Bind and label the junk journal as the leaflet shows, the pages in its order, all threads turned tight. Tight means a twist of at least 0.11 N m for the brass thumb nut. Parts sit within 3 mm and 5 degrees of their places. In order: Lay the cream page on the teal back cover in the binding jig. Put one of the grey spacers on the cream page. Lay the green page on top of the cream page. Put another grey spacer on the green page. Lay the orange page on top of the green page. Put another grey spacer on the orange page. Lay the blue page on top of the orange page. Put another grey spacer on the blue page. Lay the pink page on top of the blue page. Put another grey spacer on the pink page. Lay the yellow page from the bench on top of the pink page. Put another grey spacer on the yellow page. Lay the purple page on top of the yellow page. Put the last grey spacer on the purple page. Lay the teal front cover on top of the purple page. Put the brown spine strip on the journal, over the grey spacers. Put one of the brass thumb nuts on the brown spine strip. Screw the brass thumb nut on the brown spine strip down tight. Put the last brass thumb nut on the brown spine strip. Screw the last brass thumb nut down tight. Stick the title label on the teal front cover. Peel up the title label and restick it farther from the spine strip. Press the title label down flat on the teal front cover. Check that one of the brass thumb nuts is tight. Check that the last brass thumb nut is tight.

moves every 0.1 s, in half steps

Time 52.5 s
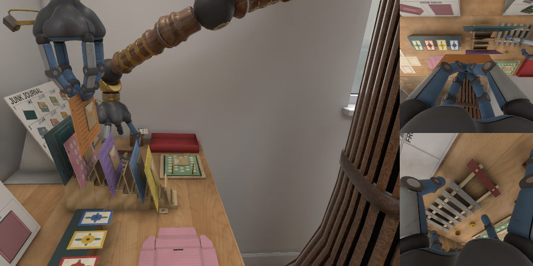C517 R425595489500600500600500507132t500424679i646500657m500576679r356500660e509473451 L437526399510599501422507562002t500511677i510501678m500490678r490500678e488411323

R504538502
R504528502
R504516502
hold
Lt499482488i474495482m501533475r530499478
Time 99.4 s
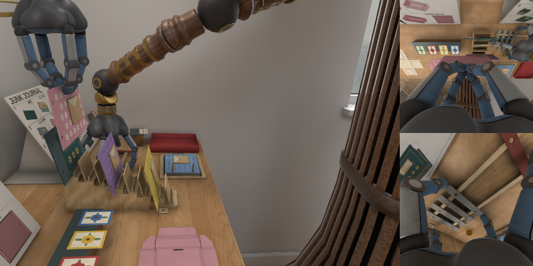C517 R426601472500600500600500507123t500429679i646500657m500571679r358500661e512475446 L429523398510599501422507562001t500510678i511500677m500489678r490499678e487410326

Rt500501500i499500501m500498500
Rt500505499i495500504m500493499r499500499
Rt500501500i500500501m500499500r496500496
Rt500504499i498500502m500494499r497500497 Lt499480487r529503478
Rt500501500i502500498m500500501r495500496
Rm501500500r497500497
Rt500501500m500501500r495500496
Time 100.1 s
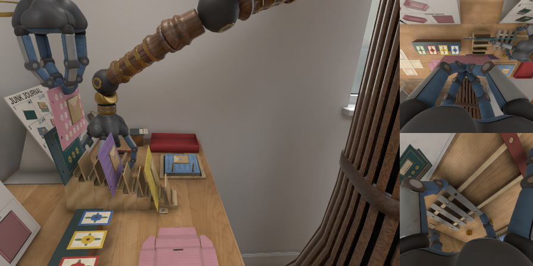C517 R426601472500600500600500507118t500431679i645500658m500569679r358500661e512475446 L429523398510599501422507562001t500510678i511500678m500489678r490499678e487410326

Rm500499499r495500496
hold
Rr497500497
R504484502t500502500
R507468504m500498500
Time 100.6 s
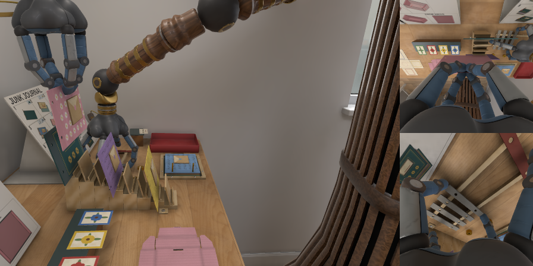C517 R426600472500600500600500507118t500431679i645500657m500569678r354500657e512474445 L429523398510599501422507562001t500510678i511500678m500489678r490499678e487410326

R533456510
R561454516
R582462524500498500500m499498501
R593472528
R600480529501498498500t500501501m499497501
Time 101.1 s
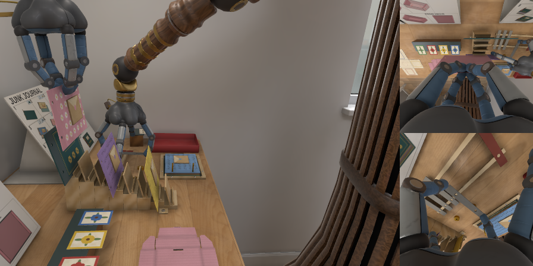C517 R440591476499600499600501508118t500432679i646500657m500569679r354500657e518462430 L429523397510599501422507562001t500510678i511500678m500489678r490499678e487410326

R599482526m500497500r500501500e529484459
R601484516502498496500
R608486502500494496500t500502500r496504497
R616488485r493516496
R616490472498480499500t500502499m501497499r491517494
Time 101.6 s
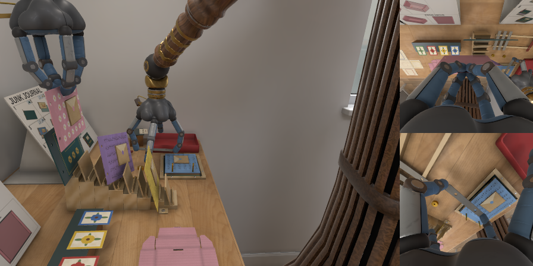C517 R469586479500600500600500504117t500431680i646500657m499568679r356495659e529456416 L428524398510599501422507562001t500510678i511500678m500489678r490499678e487410326

R594494459r498505498
R576502453498490499500t500502499r498502498
R568510451r498508498
R550508457r498507498
R532500471501494498500r500502500
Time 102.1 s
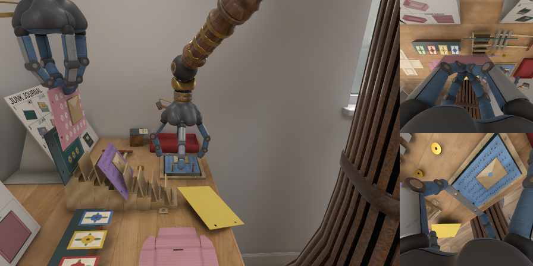C517 R489586467499600500599501510117t500432679i646500657m500568679r355499658e543452404 L429523398510599501422507562001t500510678i511500678m500489678r490499678e486410327

R520500483 L504496502
R510500494
hold
hold
Rm499497500
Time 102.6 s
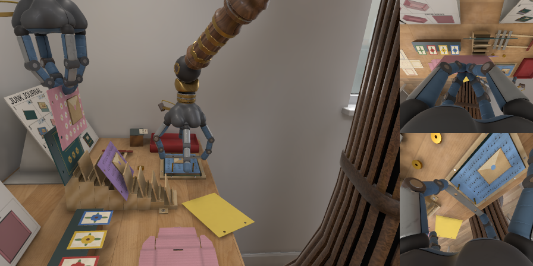C517 R491586465500600500599500512117t500432679i646500657m500568679r354501657e545452402 L428523398510599501422507562001t500510678i511500678m500489678r490499678e486410327

Rt500503500 Lt499480486i473498481m503529479r530504478
hold
hold
hold
R503506504
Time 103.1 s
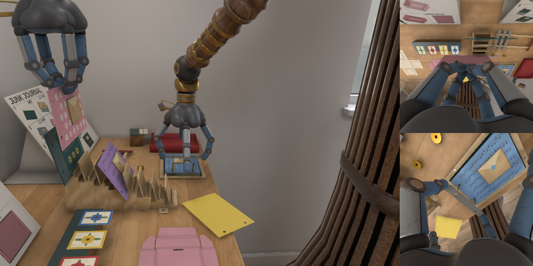C517 R491586465500600500599500512117t500432679i646500657m499569679r354501657e545452402 L429523398510599501422507562001t500510678i511500678m500489678r490499678e486410327

R502512505502500501500
R502520505m501497500
R502524505502500501500m501497499
R503520504
R504516502m500496499
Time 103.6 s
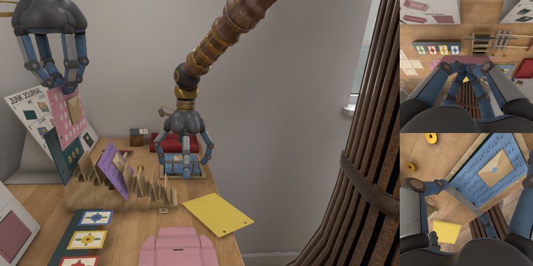C517 R491592466500600501599500512117t500432679i646500657m500569678r354501658e545456403 L428523398510599501422507562001t500510678i511500678m500489678r490499678e486410327

R504520502504500502500
R502524501t500502499m500496500
R503520499504500502500
R502514501504500502500
R502508501t500502500
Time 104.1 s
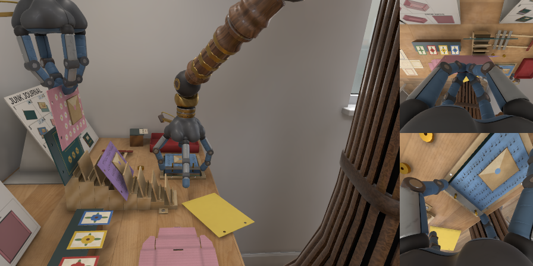C517 R491597466499600504599501512117t500432678i646500657m500568678r354501658e547460403 L428523398510599501422507562001t500510678i511500678m500489678r490499678e486410327

hold
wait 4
Rm499497501
Rt500503501
hold
Rm500496500
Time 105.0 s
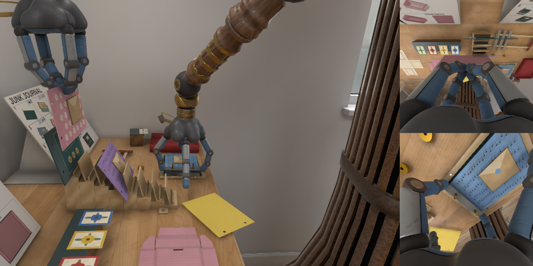C517 R491597466499600505599501512117t500432680i646500657m499569680r354501658e547461403 L429523398510599501422507562001t500510678i511500678m500489678r490499678e486410327

hold
Rt500498500i499500501m501501500r501499501
Rt500490501i492500507m501509501r509499507
Rt500478503i480500515m500525502r521500515
Rt500466500i474500516m500530501r524500516
Rt500469498i472500515m500530498r527500514
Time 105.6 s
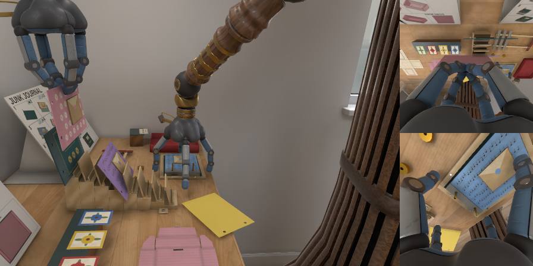C517 R491597466499600505599501512173t500402682i624500673m500595682r375500673e547461403 L429523398510599501422507562001t500510678i511500678m500489678r490499678e486410327

Rt500483497
Rt500493498m500510498
Rt500499500m500504499
Rt500499499 Lt500481486i474497481m504528479r529505478
Ri498500500m500500499r502500500 Li474498482m504529479
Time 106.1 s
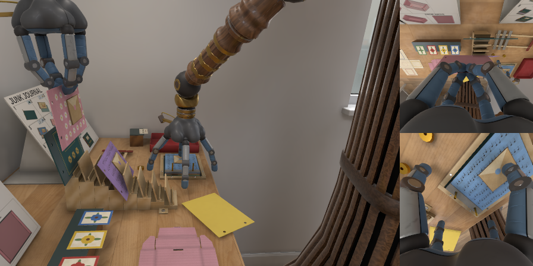C517 R491597466499600505599501512195t500391679i610500679m500609679r390500678e547461403 L429523398510599501422507562001t500510677i511500677m500489678r490500678e486410327

R504492502t500501500 L507500512502496496500t500481487
R504480502r501500500 L511504528504492493500
R499464506497500501500 L518512549508486488500
R498446513496500503500 L527520569511480481500
R495436524490498506500 L531524582513476478500t499480487
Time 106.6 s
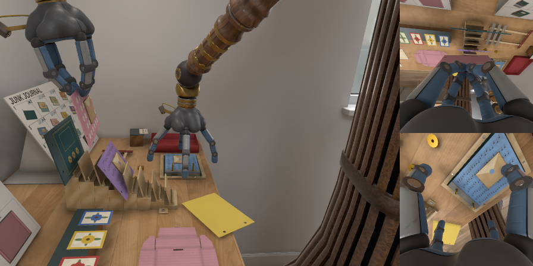C517 R490588467497600502599503512195t500392679i608500679m500609678r391500679e547456402 L433527410521597510415513552001t500510677i511500678m500489678r490500678e483416330

R491434536485498508500 L532522585516474477500
R488434543484498510500 L532522585516474477500
R485434544481498511500 L532524585516474477500
R483434543480498513500 L532524585516474477500
R479434543480498513500 L533524583516474477500
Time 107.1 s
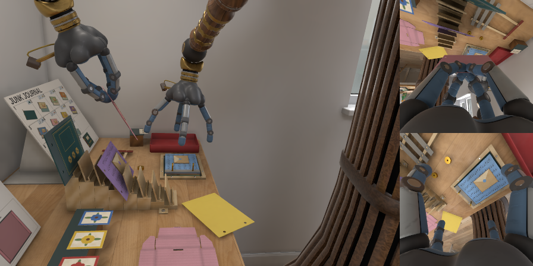C517 R485570478486598486598516513195t500392679i608500679m500609678r391500679e537447407 L442533434538587531409527532001t500510678i511500678m500489678r490500678e478432337

R473436538479498512500 L535524584515474478500
R468436538479498512500 L533524583515474478500
R465438534479498512500 L533526583516474477500
R462440533479498512500 L533526583516474477500
R464446529480498513500 L534524581517474479500
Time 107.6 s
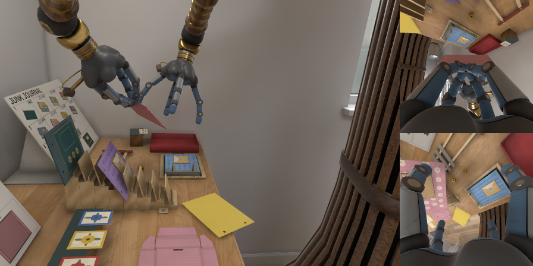C517 R475552486476591467595529511195t500392679i608500679m500609678r391500679e521439421 L450540458545572552412545515001t500510677i511500678m500489678r490500678e477449343

R468452524483498512500 L533524578517474479500
R477462520487498509500 L531520569514478480500
R480470517488498507500 L526516557512482484500
R488478512491498505500 L518512540507486490500
R494486508494500504500 L512508526505492494500
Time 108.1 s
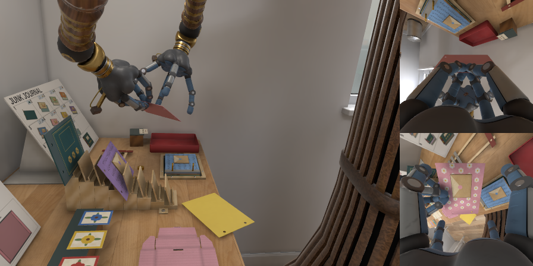C517 R469544490471586458593536509195t500392679i608500679m500609678r391500679e513434431 L456545473545560566417556506001t500510677i511500678m500489678r490500678e479463346

L507500512504496497500
R502498501
hold
hold
hold
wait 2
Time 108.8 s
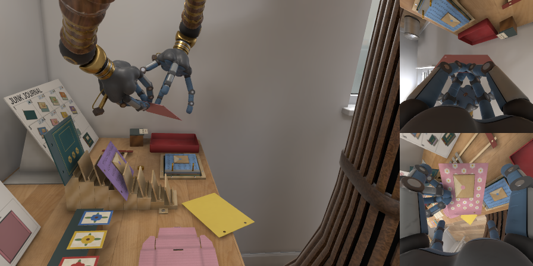C517 R468543490470585457592537508195t500392679i608500679m500609678r391500679e512434432 L457545474545558568418557506001t500510677i511500678m500489678r490500678e479465346

R498508495499498502500
R491520487496498503500
R485530481496500503500
R485534481
R490528484499500502500
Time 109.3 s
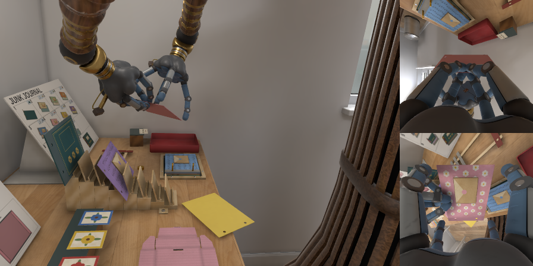C517 R465549486469584455592539508195t500392679i608500679m500609678r391500679e512438432 L457545474545558568418557506001t500510677i511500678m500489678r490500678e479465346

R495516491
R501506498
hold
hold
Rt500502499i497500500m500496500r504500500 Lt499480487r530504478
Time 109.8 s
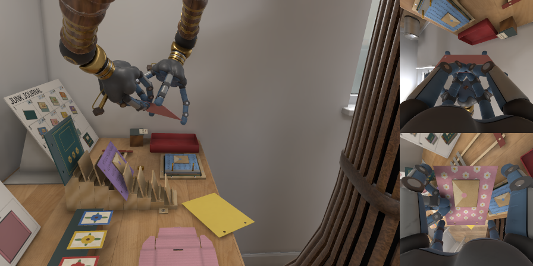C517 R464552485468583455592539508195t500392679i608500679m500609678r391500679e513439432 L457545474545558568418557506001t500510677i511500678m500489678r490500678e479465346

Rt500508499i491500500m500490500r509500500 Lt499480487
Rt500511500i488500500m500487500r513500500 Lt499480487
Rt500510500i488500500m500487500r512500500 Lt499480487
Rt500507500i490500500m500494500r505500500 Lt499480487
Rt500495500i500499500m500498500 Lt499480487
